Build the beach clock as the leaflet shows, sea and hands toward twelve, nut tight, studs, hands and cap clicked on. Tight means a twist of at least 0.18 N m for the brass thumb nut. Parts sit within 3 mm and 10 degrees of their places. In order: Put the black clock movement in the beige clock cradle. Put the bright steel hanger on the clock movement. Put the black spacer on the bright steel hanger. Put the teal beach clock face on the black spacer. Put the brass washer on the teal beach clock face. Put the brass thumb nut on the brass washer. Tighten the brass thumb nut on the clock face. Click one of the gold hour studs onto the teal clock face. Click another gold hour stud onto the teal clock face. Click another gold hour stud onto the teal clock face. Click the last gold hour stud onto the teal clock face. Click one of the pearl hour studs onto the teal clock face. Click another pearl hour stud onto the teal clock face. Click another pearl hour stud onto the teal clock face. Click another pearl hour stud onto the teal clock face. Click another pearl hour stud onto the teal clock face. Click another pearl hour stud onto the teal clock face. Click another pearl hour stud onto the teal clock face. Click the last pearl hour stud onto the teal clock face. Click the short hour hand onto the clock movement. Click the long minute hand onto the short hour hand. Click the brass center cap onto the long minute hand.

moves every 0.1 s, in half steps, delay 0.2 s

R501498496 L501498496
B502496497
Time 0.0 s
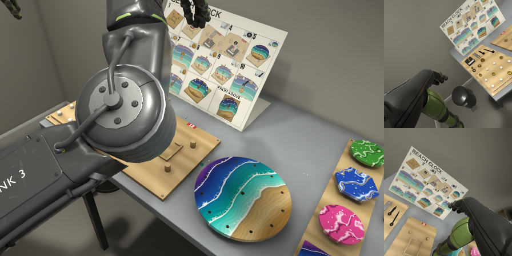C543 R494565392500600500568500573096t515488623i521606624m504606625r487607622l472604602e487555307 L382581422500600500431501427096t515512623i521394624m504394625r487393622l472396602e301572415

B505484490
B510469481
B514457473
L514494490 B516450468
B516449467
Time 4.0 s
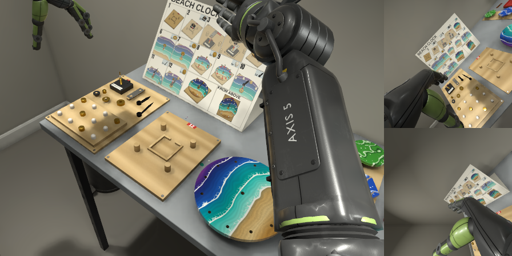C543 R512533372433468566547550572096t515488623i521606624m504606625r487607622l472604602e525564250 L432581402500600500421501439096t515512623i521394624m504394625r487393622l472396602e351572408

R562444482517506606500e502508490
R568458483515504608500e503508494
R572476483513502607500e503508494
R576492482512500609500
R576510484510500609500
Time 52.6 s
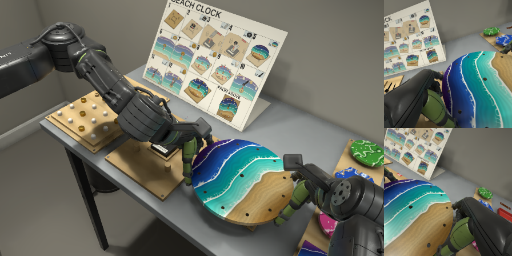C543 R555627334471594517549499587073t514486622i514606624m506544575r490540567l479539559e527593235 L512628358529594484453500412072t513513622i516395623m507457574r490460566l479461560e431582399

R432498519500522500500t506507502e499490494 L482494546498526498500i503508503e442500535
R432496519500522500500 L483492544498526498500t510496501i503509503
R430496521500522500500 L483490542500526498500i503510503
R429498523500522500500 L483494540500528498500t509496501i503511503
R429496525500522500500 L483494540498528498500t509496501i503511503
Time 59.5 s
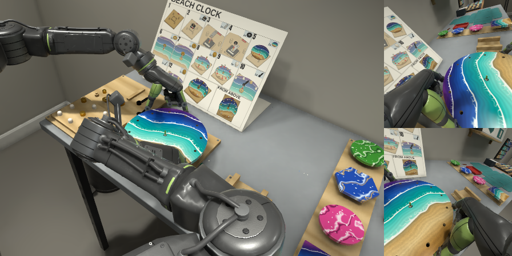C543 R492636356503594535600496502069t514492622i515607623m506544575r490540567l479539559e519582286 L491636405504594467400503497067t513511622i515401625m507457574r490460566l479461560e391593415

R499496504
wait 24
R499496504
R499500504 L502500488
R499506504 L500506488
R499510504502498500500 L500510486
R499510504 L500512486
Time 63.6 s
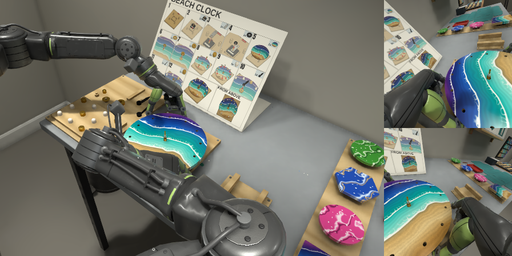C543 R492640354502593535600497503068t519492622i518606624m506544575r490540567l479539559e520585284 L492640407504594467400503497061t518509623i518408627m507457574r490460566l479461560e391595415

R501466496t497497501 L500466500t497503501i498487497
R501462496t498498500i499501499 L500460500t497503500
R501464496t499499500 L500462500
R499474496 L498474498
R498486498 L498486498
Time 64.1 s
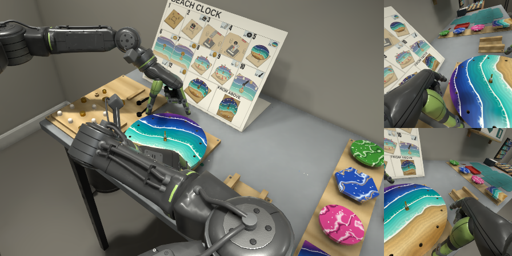C543 R492633352502593535600497502072t516488623i515605623m506544575r490540567l479539559e521579283 L492633409504594467400503497071t516512623i516395624m507457574r490460566l479461560e392592415

L500492498
hold
hold
hold
hold
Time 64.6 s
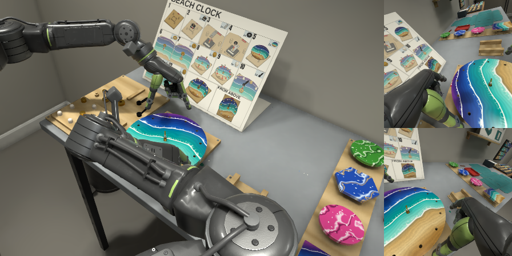C543 R492631352502594535600497503072t516488623i515605623m506544575r490540567l479539559e520579283 L492630409504594467400503497071t516512623i516395624m507457574r490460566l479461560e392591415

R501498496 L501498494
R501500494 L501498492
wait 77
R503482496t499502501i499496502 L483498503502502500500t499498501i499502501
R507468497498496500500t499511501i499482498 L464498512506502501500t499488501i499512501
R515472496497482495500i500482497 L439496524512502500500e444488505
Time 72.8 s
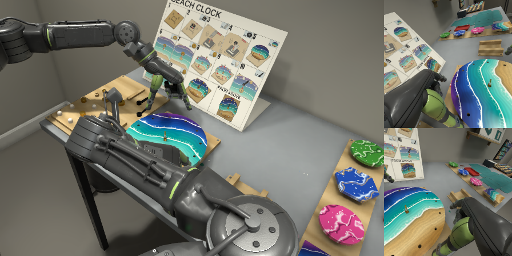C543 R492631352502594535600497503072t516488623i515605623m506544575r490540567l479539559e521578282 L491630408504594467400503497071t516512623i516396624m507457574r490460566l479461560e391592415

R525488496495470495500t500513501i500487494e516482452 L420494531516504499500t500487501i500513496
R532496493495464495500i501488485 L409494534518506501500i500511488
R536496494495462493500i501489487 L407494537518506501500t500497498i501513483
R536500494493462493500t500501497i502490490 L404500539518506501500t500494493i501510487
R536496494495464493500t500505493i501491497 L404496539518506501500t501490485i502510493
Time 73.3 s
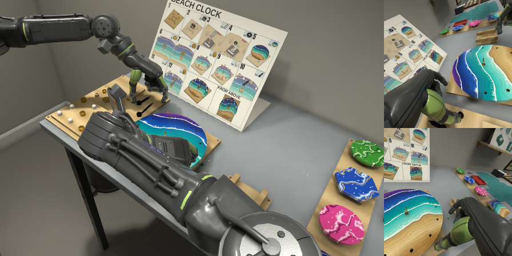C543 R498626351498595531596493526043t515504626i515579613m506544575r490540567l479539559e525575270 L472630417503598480400503501045t515497625i515417618m507457574r490460566l479461560e371589415

R534498493495464495500t501510486i501495500 L405496537518506501500t501489483i501509498
R534498493495464495500t501511484i501495500 L407498535518506501500t501490488i501505500
R534498493495464493500t501510488i501495500e504496452 L426510528514504502500t501490494i501504500
R533498495495464493500t500509494 L448524518510504502500t500495499i500501500
R535498496493462493500t501510498i500497500 L474532510t500499500i501504499m500500499r500500499l500500499
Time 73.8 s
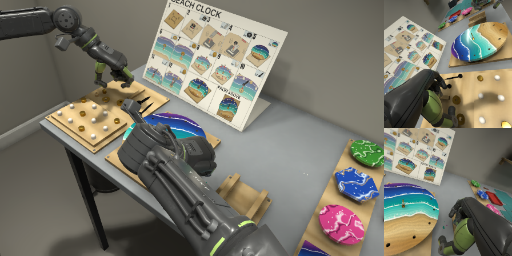C543 R508626350494597524581491558026t516515610i517569608m506544575r490540567l479539559e527575255 L446631428502600497400502507024t516482607i517430608m507457574r490460566l479461560e350588409

R536498494493462495500t500505499i500498499 L491530503t500501500i500501500m499500500r499500500l501500500
R536498494495464495500t500505498i501493497m500500498r500500498l500501499 L498518498t501498499l500500501
R533498495495464493500t501502500i500499500m500499500r500500499l500501500 Lt500498499i499500500m500500501l500500501
R533496495495464493500t501503500i500501501l500500501 Lt500496499i500503499m500500498r500499498l500500498
R533496495495464493500i500500501m500500501l500500501 Lt499500500i500501500m500499500r501500500l500500499
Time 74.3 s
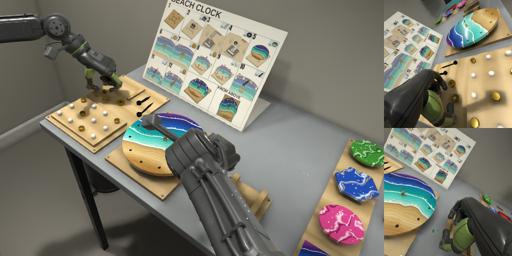C543 R517627349493599515556491583012t517526606i518562606m506544573r490540566l479539559e527575246 L441638430502600500400502508018t517478606i517432608m506457574r490460566l479461560e347589408

R534498493493462493500t500502500i499502500 Lt500497500i500502499m500500499r500500499l500500499
R534500493493462493500 Lt500499501i499498501m500500502r500500501l500500501
R534498493495464493500 Li500498501r500500501
R532498493495464493500
R531498495493462493500 Li500499500
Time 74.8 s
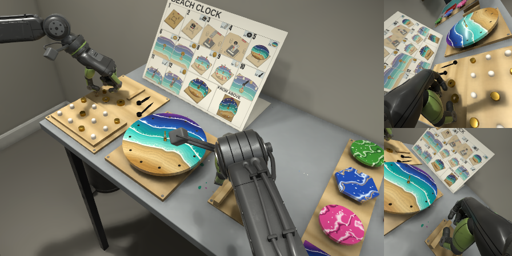C543 R527626348495600507523494597010t517529606i518565607m506543574r490540566l478539560e527576245 L441638430502600500400502508015t517475606i517433607m506457574r490460565l478461559e347589408

R531498495493462493500
R527498494495468495500e501504518
R521500495497476495500
R513498496499486496500
hold
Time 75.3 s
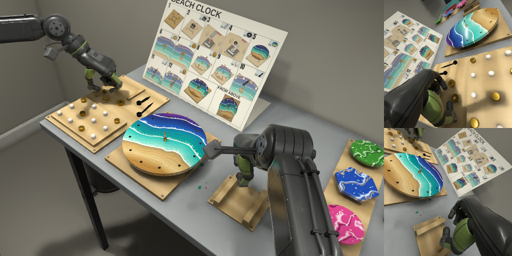C543 R535626347499600501491499600010t517529606i517565607m506543574r490540566l478539560e528579249 L441638430501600500400501508016t517475607i517432608m506457575r490460566l478461560e347589408

hold
R498498498500500500500
hold
L498508498501500496500
L498518498501500494500
L498524498499500494500
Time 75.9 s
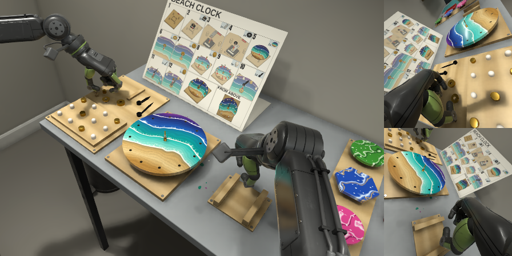C543 R536626347500600500487500599010t517529606i517565607m506543574r490540566l478539560e528579249 L441638430502600500400502508016t517475607i517432608m506457575r490460566l478461560e347589408

L498524498
L498522498500500498500
L500516498
L501508496
hold
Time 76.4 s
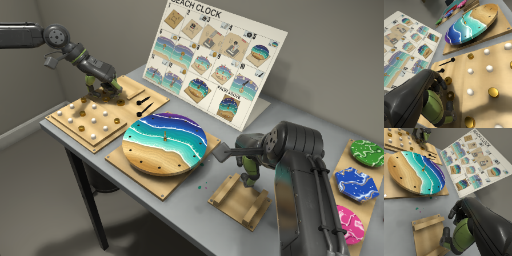C543 R536626347500600500487500599010t517529606i517565607m506543574r490540566l478539560e528579249 L441645430506600499401506508016t517475607i517432608m506457575r490460566l478461560e346590407

hold
Lt501495500i501505500
hold
Li501505500
Lt500498500i500505500
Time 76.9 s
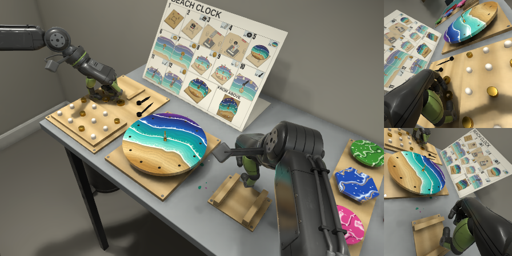C543 R536626347500600500487500599010t517529606i517565607m506543574r490540566l478539560e528579249 L441645430506600499401506508011t517472607i518435608m506457575r490460566l478461560e346590407

Li500503500
Lt500501499i500502499m500500499
Lt500499498i500503498m500500497r500500497l501500498
hold
L498496498t500496499i500504499m500500497r500500497l501500497
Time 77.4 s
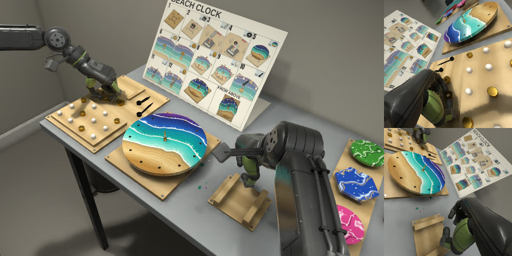C543 R536626347500600500487500599010t517529606i517565607m506543574r490540566l478539560e528579249 L441645430506600499401506508009t517471606i518438608m506457573r490460565l479461559e346590407

L498482498m500500497r500500497l501500497
L500464498m500500497r500500497
L500438498m500500497r500500497l500500498
L503422494i501505498m500500497r500499498l500499498
L517418481
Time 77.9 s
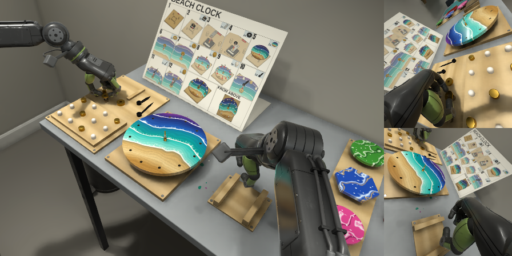C543 R536626347500600500487500599010t517529606i517565607m506543574r490540566l478539560e528579249 L441638430506600500401506508008t517470607i518438608m506457569r490460561l479461555e345589407

L534428465
L553458448500502502500m500499499r499499499l500499499
L566484434e551494523
L571496429500502502500e555496523
L571498429500502502500e561498522
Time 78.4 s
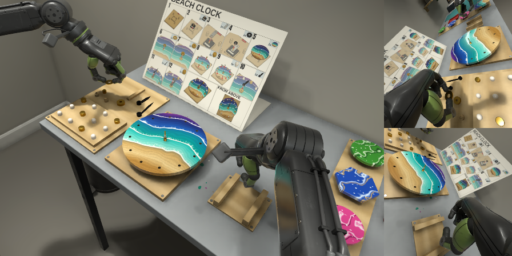C543 R536626347500600500487500599010t517529606i517565607m506543574r490540566l478539560e528579249 L452624420505600499401505509008t517470607i518438608m506456566r490459559l479459553e353587411

L569498426502502502500e568498519
L569496428502502500500e572496516
L571498429500502500500e577496513
L571498429500504500500e582498509
L569498428e585494504
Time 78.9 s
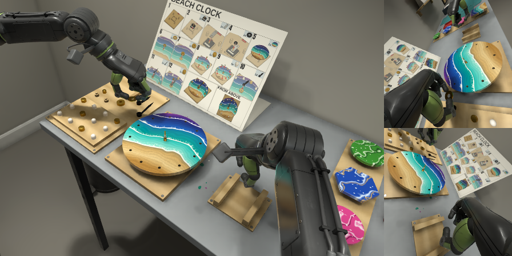C543 R536626347500600500487500599010t517529606i517565607m506543574r490540566l478539560e528579249 L471624401503600500401503511008t517470607i518438608m506456566r490459559l478459553e372586416

L569498428500502502500
L564496433
L554498442
L532508463
L513516484502502500500
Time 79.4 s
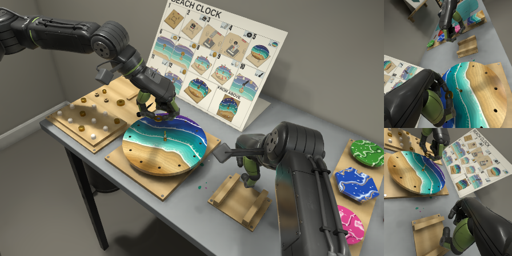C543 R536626347500600500487500599010t517529606i517565607m506543574r490540566l478539560e528579249 L489624383502600499401502513008t517470607i518438608m506456566r490459559l478459553e395585415

L501512496
hold
hold
hold
hold
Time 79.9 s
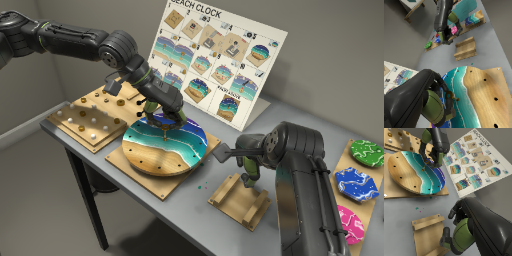C543 R536626347500600500487500599010t517529606i517565607m506543574r490540566l478539560e528579249 L491627381501600500401501514008t517470607i518438608m506456566r490459559l478459553e398586415

hold
L498498500
L498498502
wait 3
L498508498
L497518495
L497526495
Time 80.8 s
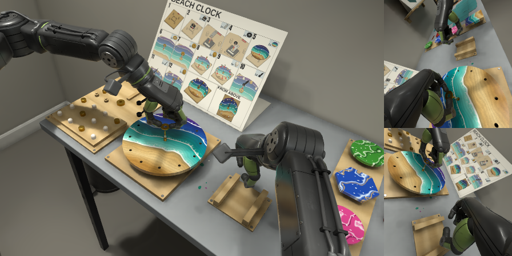C543 R536626347500600500487500599010t517529606i517565607m506543574r490540566l478539560e528579249 L491627381501600500401501514008t517470607i518438608m506456566r490459559l478459553e397587415

L498530498
L498528500
L498520500
L498512500
L498510498
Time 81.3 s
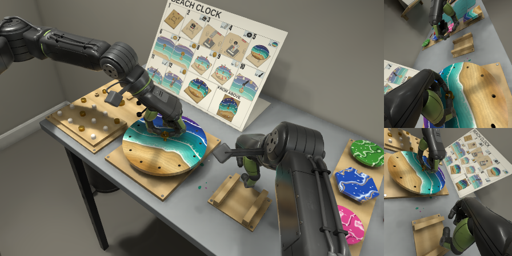C543 R536626347500600500487500599010t517529606i517565607m506543574r490540566l478539560e528579249 L491634381501600500401501514008t517470607i518438608m506456566r490459559l478459553e397590415

hold
hold
hold
L498502500
L498506500
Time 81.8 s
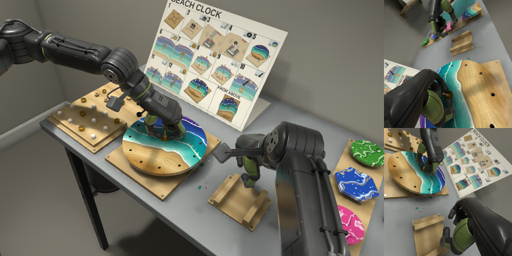C543 R536626347500600500487500599010t517529606i517565607m506543574r490540566l478539560e528579249 L491636381501600500401501514008t517470607i518438608m506456566r490459559l478459553e397591415

hold
hold
Lt500499499i501506497r500499499
hold
Li501504497
Lt500499500i500501500r500501500
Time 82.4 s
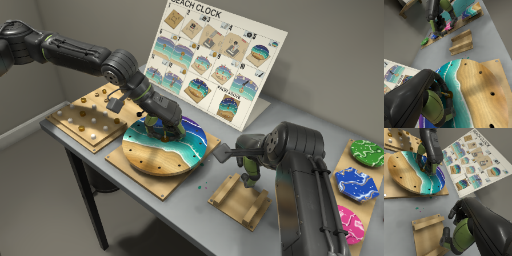C543 R536626347500600500487500599010t517529606i517565607m506543574r490540566l478539560e528579249 L491637381501600500401501514008t517470607i518438608m506456566r490459558l478459553e397591415

Lt500501500i500498501
Lt500503500i500496501
Lt499505501i499495500
Lt499503500
hold
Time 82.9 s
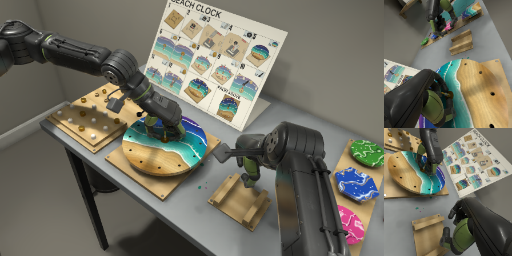C543 R536626347500600500487500599010t517529606i517565607m506543574r490540566l478539560e528579249 L491637381501600500401501514010t518471607i518437609m506456566r490459558l478459553e397591415

Lt500500499i500499500
L498496498t500502500i500497500m500500502r500500502l500500501
L498482498t500502499i500497499m500501505r500502503l501502503e502486500
L496464501500498500500i500498499m500500506r500502503
L483450519500494500500m500500505r500502503l501501503
L465446541500490500500m500500504r500500502l500501502
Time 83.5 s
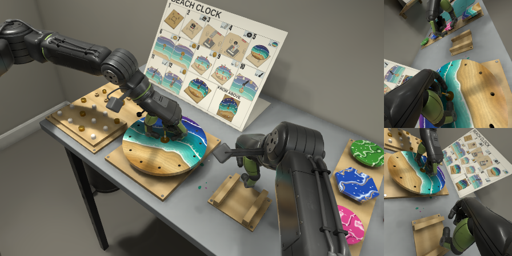C543 R536626347500600500487500599010t517529606i517565607m506543574r490540566l478539560e528579249 L491635381501600500401501514017t517476606i517430608m506456569r490460561l479460555e397589415

L447462560500486500500r500500502l500500502
L437486575500484500500r500500502l500500502
L434498582500482502500r500500502
L432500582500480502500r500499501l500500502e424498496
L432498580500480502500r500499501e426492492
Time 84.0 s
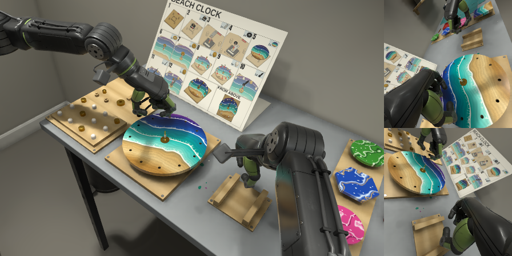C543 R536626347500600500487500599010t517529606i517565607m506543574r490540566l478539560e528579249 L479626396502600500400502502018t517476606i517430608m506456574r490461564l479461558e379587416

L434498580500482502500r500499501
L434498580500482502500
L435500576500482500500
L445508564500484500500
L457520550502486502500
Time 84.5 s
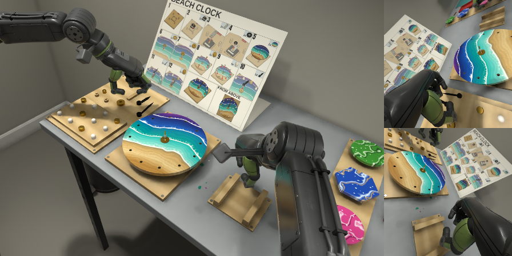C543 R536626347500600500487500599010t517529606i517565607m506543574r490540566l478539560e528579249 L462627416500600500401500485018t517476606i517430608m506456574r490460566l478461560e363586414

L475534530
L488544512
L495540503
L498532500
L500518498
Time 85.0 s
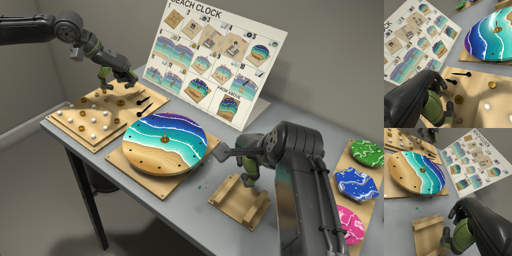C543 R536626347500600500487500599010t517529606i517565607m506543574r490540566l478539560e528579249 L452635428499600500403499476018t517476606i517430608m506456574r490460566l478461560e355589411

hold
hold
L499496496
L499498496
L499508496
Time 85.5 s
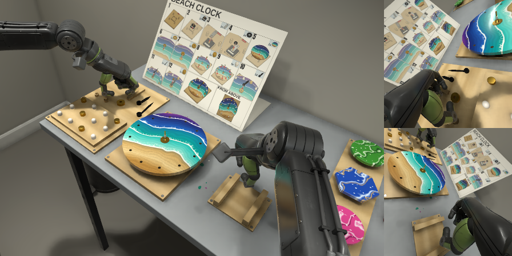C543 R536626347500600500487500599010t517529606i517565607m506543574r490540566l478539560e528579249 L452639428500600500403500476018t517476606i517430608m506456574r490460566l478461560e355589411

L499518494
L499522494
L501522496
L501520496
L500516498
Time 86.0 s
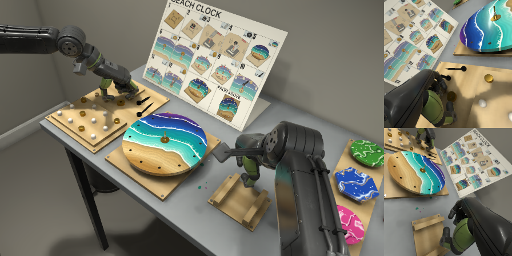C543 R536626347500600500487500599010t517529606i517565607m506543574r490540566l478539560e528579249 L452644428499600500403499476018t517476606i517430608m506456574r490460566l478461560e355591411

L498508498
hold
hold
L500498498t500495500i500505500
hold
Lt501496500i501505500
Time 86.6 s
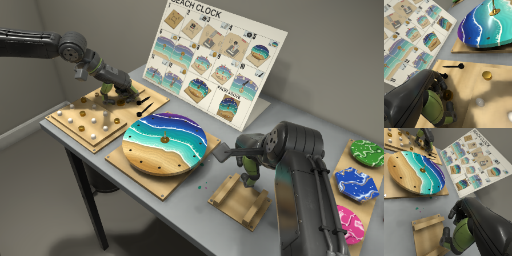C543 R536626347500600500487500599010t517529606i517565607m506543574r490540566l478539560e528579249 L452646428500600500403500476018t517476606i517430608m506456574r490460566l478461560e355591411

hold
Lt500501500i500502499
Lt500499499i500504498m500500498r500499498l501499498
L498494498t500496498i501506497m500500497r500500497
L500480498i501505498m500500497l501500497
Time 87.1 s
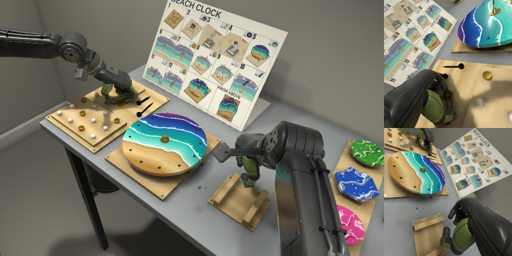C543 R536626347500600500487500599010t517529606i517565607m506543574r490540566l478539560e528579249 L453646428500600500403500476012t517473606i518435608m506456574r490460566l478461560e355591411

L500458498t500494498i501506498m500500497r500500497l501500497
L500430498t500495499i501505499m500500497r500500497
L501412496500498500500t500498499i501504499m500500497r500500497l500500498e502478502
L508416487500494500500t500499499m500500497r500500497l500500498e509480506
L518436477500488500500i500503499m500500497r500499498l500499498e519486505
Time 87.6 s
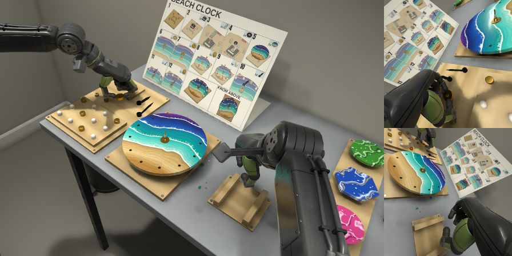C543 R536626347500600500487500599010t517529606i517565607m506543574r490540566l478539560e528579249 L453636428500600500403500476011t517472606i518435608m506456569r490460561l479460555e355588411

L529462462500478500500l500499499e529490509
L536480451500468500500m500499500r499498500e538492512
L542492444500462500500e557492513
L544496442500462500500t500498499i501504498
L544498442500462500500t500497499i501505498m500500499r500499499l500500499
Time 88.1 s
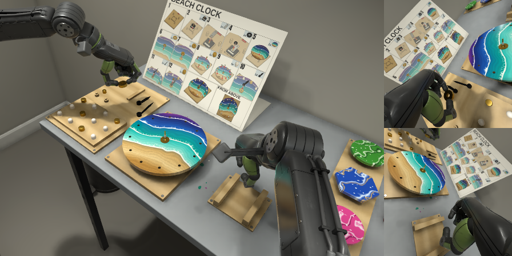C543 R536626347500600500487500599010t517529606i517565607m506543574r490540566l478539560e528579249 L459624419500600500410500457011t518472606i517436608m506456566r490459559l479459553e364585414

L544498440500462500500m500500497r500499498l500499498
L544498440500462500500t499496498i501506497
L544498440500462500500t499495497i501507497r500499498
L542498440500462502500m500500499
L542498442500462502500l500500499e606488483
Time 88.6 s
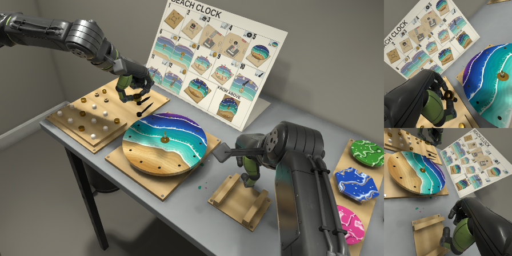C543 R536626347500600500487500599010t517529606i517565607m506543574r490540566l478539560e528579249 L472624404500600500431500428011t518472607i518436608m506455564r490457557l478458552e387583416

L542498442502462500500t500495498e606484475
L542498442502462500500e603488468
L542498440500462500500e598476459
L542498444500464500500e586462455
L529506460500474500500e561464461
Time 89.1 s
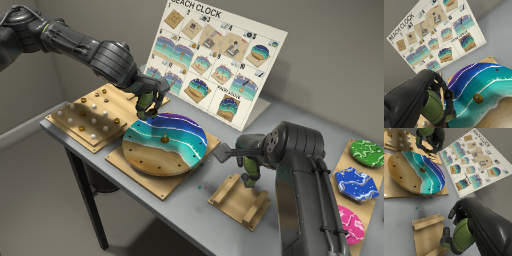C543 R536626347500600500487500599010t517529606i517565607m506543574r490540566l478539560e528579249 L484624388500600500461500408011t517471607i517436608m506455563r490457556l478458551e415579408

L516512478500486500500e534476475
L504510490500494500500e516492488
L498500498t499497498i501505498m500499499e505496497
Lt499499499i500503499m500500501r500501501l501500501
Lm500500502l501501502
